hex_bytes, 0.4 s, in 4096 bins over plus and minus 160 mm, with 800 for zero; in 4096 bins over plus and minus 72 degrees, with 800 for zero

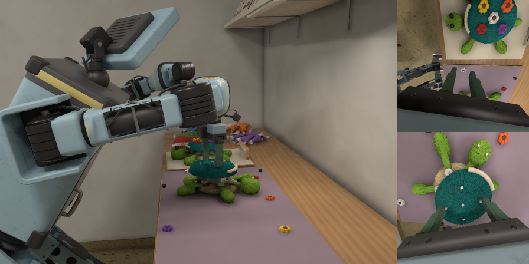R 35 317 1140, 0 100 -1, 42 -1 -91, 86. L -60 249 1439, 0 100 0, 99 0 -13, 30. Base. Camera 440, -1 19 98, 100 3 0

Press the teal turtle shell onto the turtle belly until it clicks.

91970C8CB7FE80D80E4FB800800800800800800BB1800800800
